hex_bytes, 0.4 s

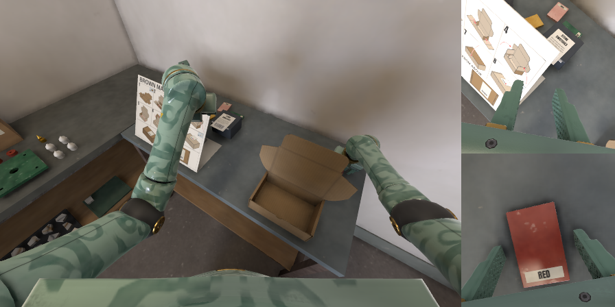R 479 641 434, 18 95 26, 81 1 -59, 82. L -94 357 453, 0 77 64, 100 0 -1, 36. Base. Head 0 52. Camera 659, 0 78 62, 100 0 0

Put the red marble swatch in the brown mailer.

804800801800800800989800800800800800800ABF800800800800800
